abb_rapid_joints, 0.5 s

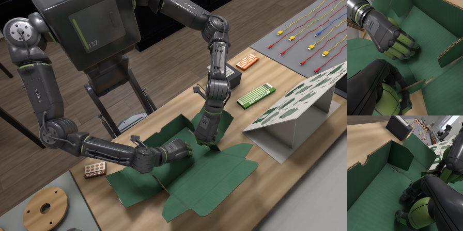R joints 47 18 -63 65 93 -58 -68, 480 6 20, -2 17 -99, -4 98 17, 19, tips 17 30 124, 21 64 126, 4 64 125, -12 65 122, -28 67 109. L joints 57 34 -71 83 71 -57 -50, 536 123 68, 27 21 -94, -8 98 20, 0, tips 17 -36 107, 19 -51 107, 7 -44 63, -10 -41 57, -22 -41 51. Torso joints 453. Base. Camera 819 -171 807, -52 28 -81, 60 80 -10
T_ROB_R: MoveAbsJ [47.4,18.1,-63.1,64.6,92.8,-57.9,-68.4], vmax, fine, tool0;
T_ROB_R: g_MoveTo 19.4;
T_ROB_R: Set_thumb [16.7,29.8,124.0];
T_ROB_R: Set_index [20.9,64.4,125.6];
T_ROB_R: Set_middle [3.9,64.2,125.1];
T_ROB_R: Set_ring [-12.2,64.7,121.8];
T_ROB_R: Set_little [-27.6,67.4,109.5];
T_ROB_L: MoveAbsJ [57.0,33.8,-71.3,82.7,70.8,-57.0,-49.6], vmax, fine, tool0;
T_ROB_L: g_MoveTo 0.0;
T_ROB_L: Set_thumb [17.1,-36.2,106.6];
T_ROB_L: Set_index [19.2,-51.4,107.4];
T_ROB_L: Set_middle [6.6,-44.4,63.5];
T_ROB_L: Set_ring [-10.2,-41.4,56.6];
T_ROB_L: Set_little [-21.7,-41.1,51.3];
Set_torso [452.8];
Set_base [0.0,0.0,0.0];

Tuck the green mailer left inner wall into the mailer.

T_ROB_R: MoveAbsJ [46.0,17.1,-62.8,61.9,93.5,-57.2,-71.9], vmax, fine, tool0;
T_ROB_R: g_MoveTo 29.1;
T_ROB_R: Set_thumb [8.8,21.0,126.1];
T_ROB_R: Set_index [20.9,64.6,125.6];
T_ROB_R: Set_middle [3.9,64.3,125.2];
T_ROB_R: Set_ring [-12.3,65.0,121.9];
T_ROB_R: Set_little [-27.5,67.2,109.5];
T_ROB_L: MoveAbsJ [51.9,38.0,-73.0,92.1,62.4,-53.0,-43.1], vmax, fine, tool0;
T_ROB_L: g_MoveTo 0.2;
T_ROB_L: Set_thumb [18.9,-48.3,98.8];
T_ROB_L: Set_index [22.0,-40.0,100.2];
T_ROB_L: Set_middle [6.6,-45.3,62.5];
T_ROB_L: Set_ring [-10.1,-43.3,55.7];
T_ROB_L: Set_little [-21.7,-42.1,51.3];
Set_base [-0.1,0.0,0.0];
